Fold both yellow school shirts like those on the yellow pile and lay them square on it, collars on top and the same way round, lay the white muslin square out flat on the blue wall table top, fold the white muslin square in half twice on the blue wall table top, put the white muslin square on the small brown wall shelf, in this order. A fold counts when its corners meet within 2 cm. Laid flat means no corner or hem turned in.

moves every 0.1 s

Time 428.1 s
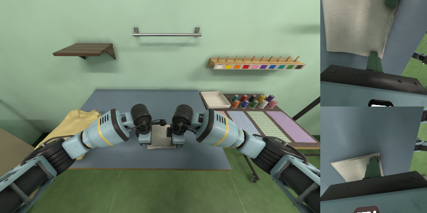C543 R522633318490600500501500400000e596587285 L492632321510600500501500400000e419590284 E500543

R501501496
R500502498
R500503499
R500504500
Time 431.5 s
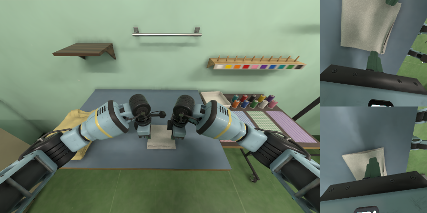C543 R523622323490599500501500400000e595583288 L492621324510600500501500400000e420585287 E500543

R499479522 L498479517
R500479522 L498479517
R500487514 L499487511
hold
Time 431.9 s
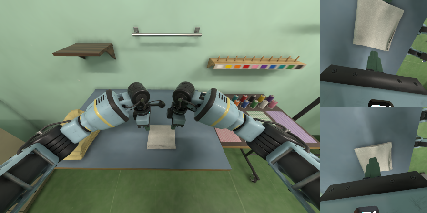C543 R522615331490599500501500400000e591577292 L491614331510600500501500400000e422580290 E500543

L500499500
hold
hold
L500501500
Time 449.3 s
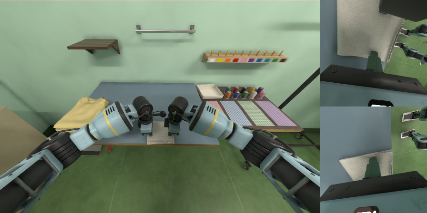C543 R520634332490600501501501400000e588585289 L493632333511599500501500400000e425586288 E500543

R500501486 L500503486
R500501487 L499503486
R500501488 L499503487
R500501492 L499503491
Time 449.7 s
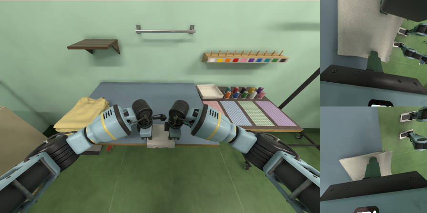C543 R520634327490600501501501400000e591586287 L493632327511599500501500400000e422588286 E500543

hold
hold
hold
hold
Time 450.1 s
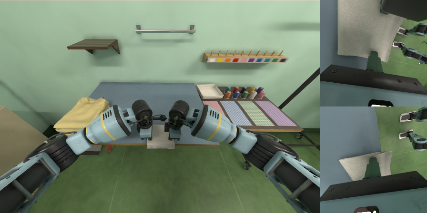C543 R520634326490600500501500400000e591586287 L493632327511599500501500400000e422588286 E500543

hold
R500497501 L500499499500500501500
R500492501 L500495500
R500489500 L500491500
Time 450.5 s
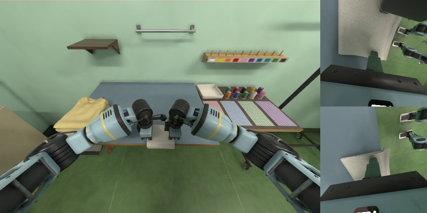C543 R520632326490600500501500400000e591586287 L493630327510600500501500400000e422588286 E500543

R500489500500499500510 L499490500500501500510
R500488500502495500507 L499490500502505500507
R501488499505490499509 L498489499505510501507
R504488497506488498500 L497488498506512501500
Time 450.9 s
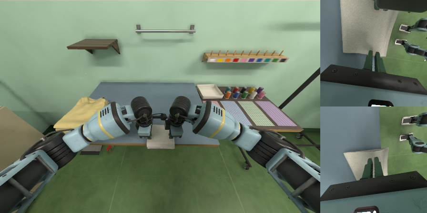C543 R521627326491599504511505401008e592583288 L492626326509599504491505401008e421586287 E500543

R505487496506488499505 L496487496506512501504
R506487495507488499500 L495487495506512501500
R507488493507488499504 L494487494506512501504
R506489492506488499500 L494488493506512501500
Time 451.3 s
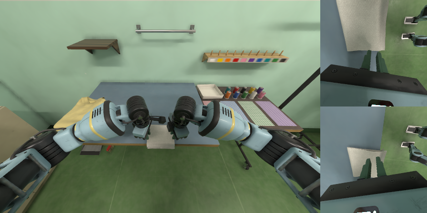C543 R523621323491599513529515405016e597581288 L490620324509599512473514405016e416583287 E500543

R507491492506488499504 L493490493506512501504
R507493492506488498500 L494493493506512501500
R507496493506489499504 L494496493506511501504
R505498494507491502500 L495498493508510498500
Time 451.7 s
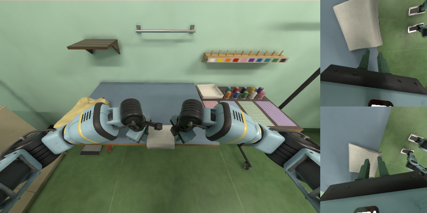C543 R526618320489597520545523414024e603579286 L487617321511597520456523413024e411581285 E500543

R504500493509492505504 L496499494509508495504
R505500493510493507500 L496500494509507493500
R505501493509493507504 L495501493509507493504
R505500493509493507500 L495501493509507493500
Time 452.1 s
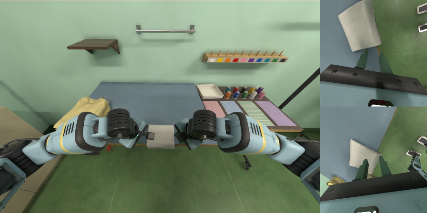C543 R528618317477592532551539423032e612581280 L485617318523592532450539423032e402583279 E500543

R505501492510493507504 L495502493510507493504
R505501492510493507500 L496502492510507493500
R504501492510492507504 L496501492509507493504
R504501492509492507500e522499478 L496501492509507493500
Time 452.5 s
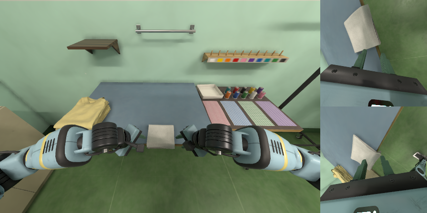C543 R530619314463583542554556437040e622582271 L483617315536583542447555435040e392585270 E500543

R504502492509494507504e521499478 L497502492510507493504
R503503492510496508500e519503475 L498503492510504492500
R503504492511499510503e517506472 L498504492510501490503
R503506492511500511500 L497506492511500489500
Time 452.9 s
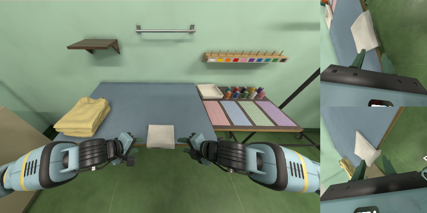C543 R532620310451570552548571449047e631583260 L482619311548570552453571448047e384587259 E500543

R503507492510500510504 L497508492511500490504
R502506494508500508500e508510473 L499506493508500493500
R501505496506500506500e503513477 L499505496506500495500
R499504497505500505500e498521474 L502504497505501495500e500514480
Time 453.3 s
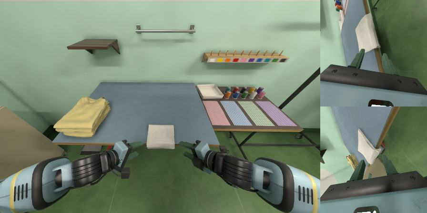C543 R532622308444558559540581458051e635587248 L482621309555558560460581457051e379589249 E500543

R499503497504500504500e492530466 L503504496504501495500e508529467
R502504497505500504503e488534457 L500504496505500495503e514537455
R503507498507501506500e485534451 L498507497507499494500e517538447
R502509498509501508500e483530450 L499508498509499492500e519533447
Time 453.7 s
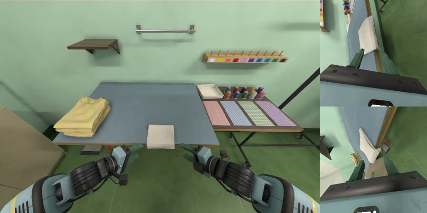C543 R533625306439548563533588465054e630601231 L482624307560548564468588465054e384604231 E500543

R501508499510501509500e483523456 L500508499509499491500e518523454
R500508500509501509500e485516465 L500509500509499492500e515516464
R499509500509500508500e486513473 L501509500509500492500e514512471
R499510500509500508500e487511478 L502509500509500491500e513510476
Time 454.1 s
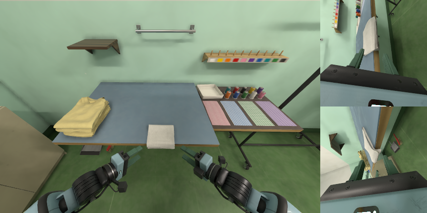C543 R532629306434531569521595478054e624609215 L482627307565531570479595477054e391611215 E500543

R499509500509501509500e488509482 L502508500509500491500e511507481
R499508500509501509500e489507487 L502508500509500492500e510506486
R499507500509500508500e492505492 L502507500509499492500
R498507500508500508500 L502507500509499492500
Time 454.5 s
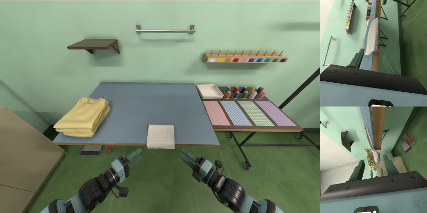C543 R532632306432512572509599491054e620612210 L482631307567513573491599491054e395614208 E500543

R496507502507500506500 L504507502507500493500
R494507505505500505500 L505506505505500495500
R492506509504500504500 L508505509504500496500
R491505511503500503500e493506516 L509505511503500497500e506505516
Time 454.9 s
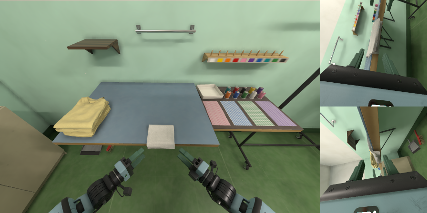C543 R529635309431502573501600499054e616615212 L485633310568501574499600499054e398616211 E500543

R493504508502500502500 L507504507502500498500e503503512
Le501501505
hold
R500499499
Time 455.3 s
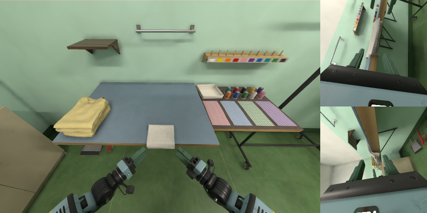C543 R528635310431500573500600500054e615616215 L486634311568500574500600500054e399617214 E500543

L500500501
R496499505 L504500506
R492499511 L508499510
R491499512e495503514 L510499511
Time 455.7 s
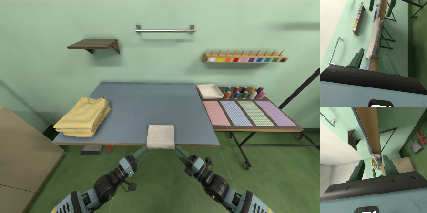C543 R526635313431500573500600500054e614617217 L489633314568500574500600500054e400618216 E500543

R492499510 L509499510
R493500509 L508499509
R492500508 L507499508
R494499506 L506500506
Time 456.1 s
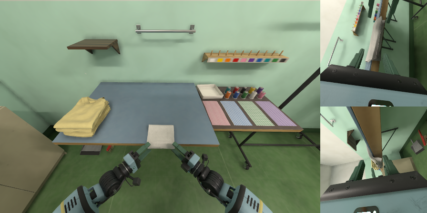C543 R522635317431500573500600500054e611618222 L492633318568500574500600500054e404620219 E500543

R496500504 L504499505
R498500502 L502498503
R499498501e502498504 L501498501
R500496500e503498502 L500498499
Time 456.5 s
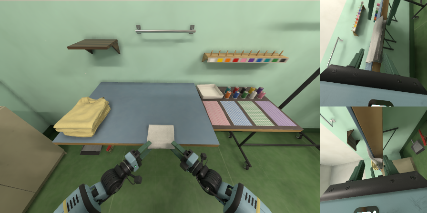C543 R521634318431500573500600500054e610618223 L493632319568500574500600500054e405620221 E500543

R501496500 L500497499
R500497498 L500497499
R500496498 L500496498
R500496497 L500496496
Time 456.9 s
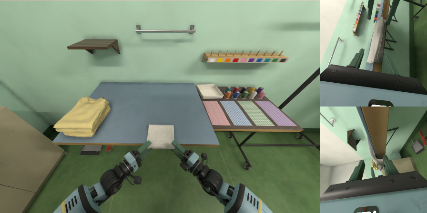C543 R522633317431500573500600500054e611618222 L493631318568500574500600500054e405621219 E500543

R500496496 L500496496
R500497496 L500497496
R500496496 L500496496
R500495497 L500495496
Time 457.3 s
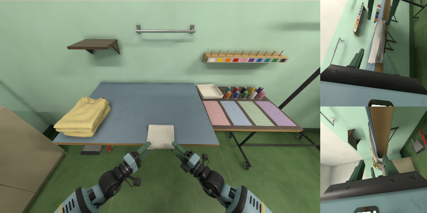C543 R522631315431500573500600500054e611618220 L493629316568500574500600500054e405621217 E500543

R500495497 L500494496
hold
hold
R500500500
L500500500
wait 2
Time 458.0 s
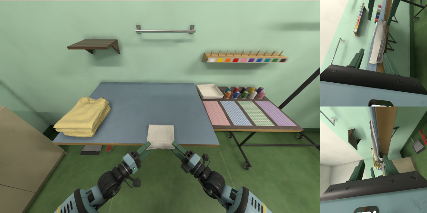C543 R522630315431500573500600500054e610618219 L493628315568500574500600500054e406621216 E500543

hold
R500500499
hold
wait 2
R500497500 L500498499
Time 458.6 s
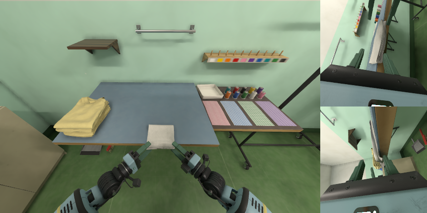C543 R522630314431500573500600500054e611618218 L493628315568500574500600500054e405621216 E500543

R500495499 L500495499
R500494498 L500494499
R500495499 L500495500
R500496500 L500496501
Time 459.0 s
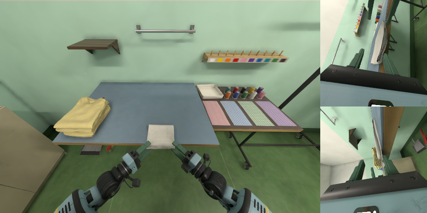C543 R522628314431500573500600500054e610619217 L493626315568500574500600500054e406621215 E500543

R500497502 L500497502500501500500
R500498503 L501497503
R500498504 L500498504
R500499504 L500499504
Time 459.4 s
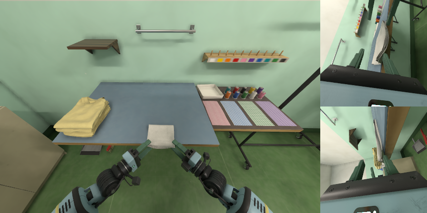C543 R522627315431500573500600500054e610619218 L493625316568500573500600500054e405620217 E500543

R499500505 L500500505
R498500506 L500500505
R499500506 L500500505
R499500503 L500500503
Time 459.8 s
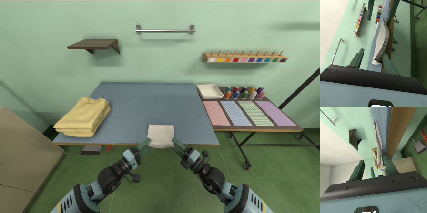C543 R521627317431500573500600500054e609619220 L493625318568500573500600500054e405620219 E500543

hold
hold
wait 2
R500502500500500500491 L499500499
R500504500500500500482 L499501497
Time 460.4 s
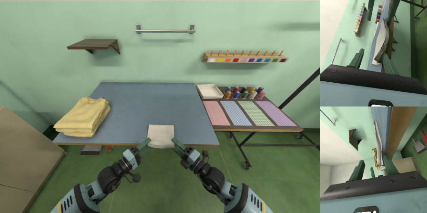C543 R521627317431500573500600500053e609619220 L493625318568500573500600500054e405620219 E500543

R500505500 L498501496
R500506500500500500488 L498501495
R500506500 L497501495
R500506500500500500490 L497501495
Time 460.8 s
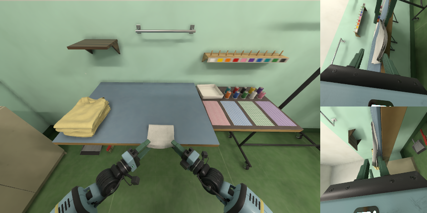C543 R521629318431500573500600500026e610619221 L492625316568500573500600500054e404620217 E500543

R500506500 L497501496
R500505500500500500493 L497502496
R500504500 L498502498
R500504500500500500497 L499502499
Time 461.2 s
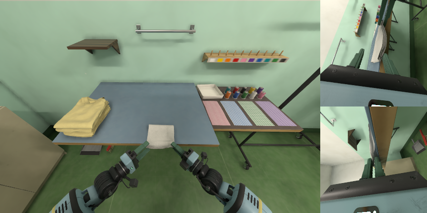C543 R521632317431500573500600500008e610619222 L491626315568500573500600500054e403619216 E500543

R500504500
R500503500 L499501500
R500502500 L499502500
hold
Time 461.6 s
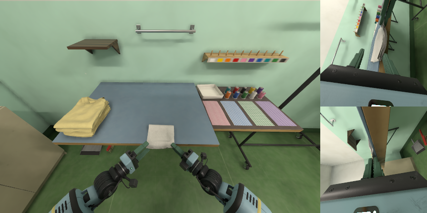C543 R521633317431500573500600500003e610618223 L490627315568500573500600500054e402619216 E500543

hold
hold
L499499500
L498497500
R500501500 L498497500
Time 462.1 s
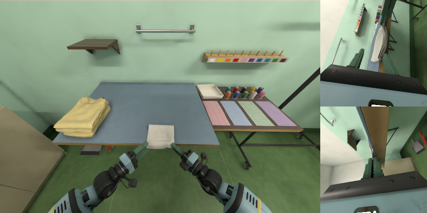C543 R521633317431500573500600500003e610618223 L490626315568500573500600500054e402619216 E500543

L498497500
L498497501
L499497502
L500497503
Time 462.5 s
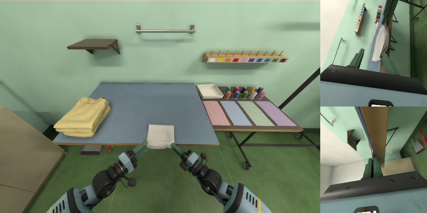C543 R521633317431500573500600500003e610618223 L489625315568500573500600500054e401618216 E500543

L500498504
L500499504
L500500503
L501500503
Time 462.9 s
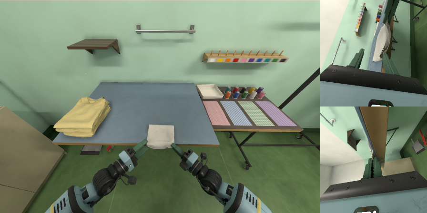C543 R521633317431500573500600500003e610618223 L489624317568500573500600500054e401618217 E500543

L501500504
L501500505
L502500504
hold
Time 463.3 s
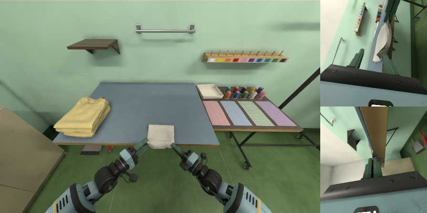C543 R521633317431500573500600500003e610618223 L490624318568500573500600500054e402619219 E500543

hold
hold
L499501498
L498501495
L498502493
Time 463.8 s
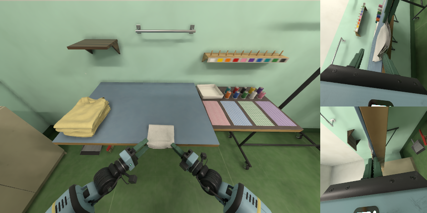C543 R521633317431500573500600500003e610618223 L490625317568500573500600500054e402619218 E500543

L498502494500500500503
L499503495
L500504495
L501506495
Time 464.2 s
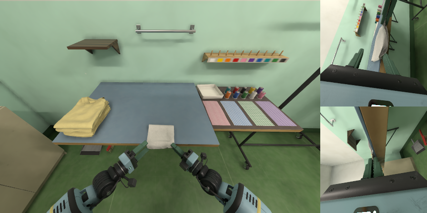C543 R521633317431500573500600500003e610618223 L489626315568500573500600500057e401618216 E500543

L501507496500500500505
L502507497
L504507497
L508508499
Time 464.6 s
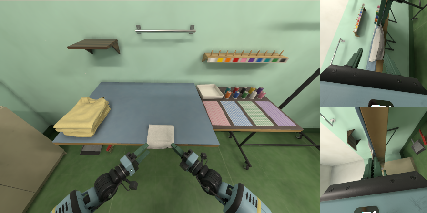C543 R521633317431500573500600500003e610618223 L491629313568500573500600500062e402619215 E500543

L510509502
L511507505
L511505506500500500503
L511503505
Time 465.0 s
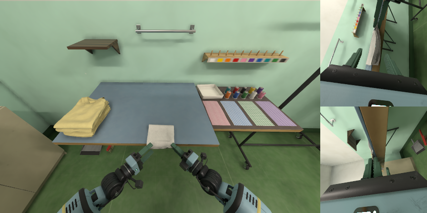C543 R521633317431500573500600500003e610618223 L496632315568500573500600500065e406621218 E500543

L509501505
L509500505
L508500505
L507500505
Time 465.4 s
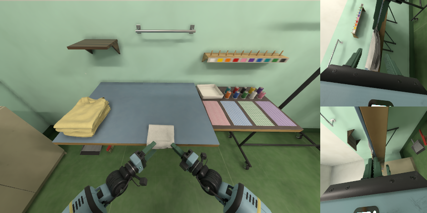C543 R521633317431500573500600500003e610618223 L499632318568500573500600500065e410623219 E500543

L506500505
hold
L501500501
hold
hold
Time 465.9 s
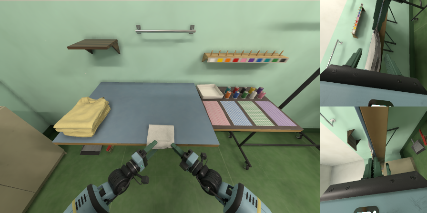C543 R521633317431500573500600500003e610618223 L500632319568500573500600500065e412623221 E500543

L494500500
L489500500
L487500500
L489500500
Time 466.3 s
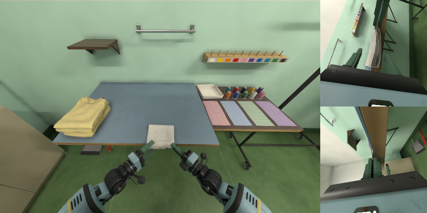C543 R521633317431500573500600500003e610618223 L496632319568500573500600500065e408622221 E500543

L492499500
L495499500500500500489
L497499500
L498499500500500500489
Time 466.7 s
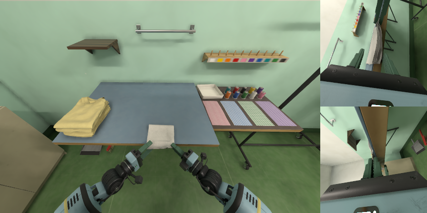C543 R521633317431500573500600500003e610618223 L494632319568500573500600500047e405620221 E500543

hold
L500499500
L500499500500500500495
hold
